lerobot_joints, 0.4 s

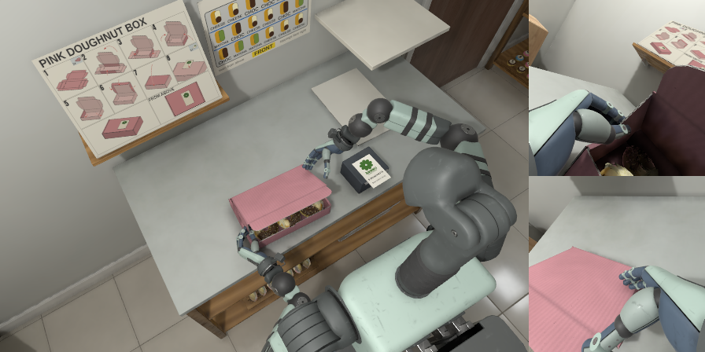R joints 72 44 114 95 67 -8 -19, 487 -75 980, -46 71 -53, 82 11 -56, 81, tips 12 -17 100, 18 95 101, 3 95 103, -10 96 99. L joints -5 31 124 110 -71 10 -79, 453 192 894, 91 -41 -2, -41 -91 0, 0, tips 13 -34 105, 17 -45 105, 4 -45 105, -10 -42 102. Torso joints 770. Base. Camera 7 291 1987, 47 -19 -86, -48 -88 -7
{"right_j1.pos": 71.6, "right_j2.pos": 44.0, "right_j3.pos": 114.0, "right_j4.pos": 94.9, "right_j5.pos": 67.1, "right_j6.pos": -8.3, "right_j7.pos": -19.3, "right_grip.pos": 100, "right_thumb_x.pos": 12.5, "right_thumb_y.pos": -16.6, "right_thumb_z.pos": 99.7, "right_index_x.pos": 17.5, "right_index_y.pos": 94.9, "right_index_z.pos": 101.1, "right_middle_x.pos": 2.9, "right_middle_y.pos": 95.4, "right_middle_z.pos": 102.6, "right_ring_x.pos": -10.3, "right_ring_y.pos": 96.3, "right_ring_z.pos": 99.3, "left_j1.pos": -4.8, "left_j2.pos": 31.0, "left_j3.pos": 123.6, "left_j4.pos": 110.0, "left_j5.pos": -71.5, "left_j6.pos": 9.8, "left_j7.pos": -78.6, "left_grip.pos": 0, "left_thumb_x.pos": 13.2, "left_thumb_y.pos": -34.0, "left_thumb_z.pos": 104.7, "left_index_x.pos": 17.3, "left_index_y.pos": -45.0, "left_index_z.pos": 105.0, "left_middle_x.pos": 3.7, "left_middle_y.pos": -45.5, "left_middle_z.pos": 105.2, "left_ring_x.pos": -10.1, "left_ring_y.pos": -41.5, "left_ring_z.pos": 101.5, "t1.pos": 769.9, "forward.pos": 0.0, "left.pos": 0.0, "turn_left.pos": 0.0}

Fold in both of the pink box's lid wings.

{"right_j1.pos": 69.9, "right_j2.pos": 42.3, "right_j3.pos": 112.5, "right_j4.pos": 95.1, "right_j5.pos": 64.8, "right_j6.pos": -6.0, "right_j7.pos": -19.0, "right_grip.pos": 100, "right_thumb_x.pos": 12.5, "right_thumb_y.pos": -16.9, "right_thumb_z.pos": 99.6, "right_index_x.pos": 17.5, "right_index_y.pos": 94.2, "right_index_z.pos": 101.1, "right_middle_x.pos": 3.0, "right_middle_y.pos": 94.8, "right_middle_z.pos": 102.5, "right_ring_x.pos": -10.2, "right_ring_y.pos": 96.5, "right_ring_z.pos": 99.3, "left_j1.pos": -4.8, "left_j2.pos": 31.2, "left_j3.pos": 123.6, "left_j4.pos": 110.1, "left_j5.pos": -71.3, "left_j6.pos": 9.8, "left_j7.pos": -78.4, "left_grip.pos": 0, "left_thumb_x.pos": 16.0, "left_thumb_y.pos": -47.8, "left_thumb_z.pos": 99.6, "left_index_x.pos": 17.2, "left_index_y.pos": -40.2, "left_index_z.pos": 103.1, "left_middle_x.pos": 4.0, "left_middle_y.pos": -37.4, "left_middle_z.pos": 101.1, "left_ring_x.pos": -9.8, "left_ring_y.pos": -40.9, "left_ring_z.pos": 100.9, "t1.pos": 770.0, "forward.pos": 0.0, "left.pos": 0.0, "turn_left.pos": 0.0}
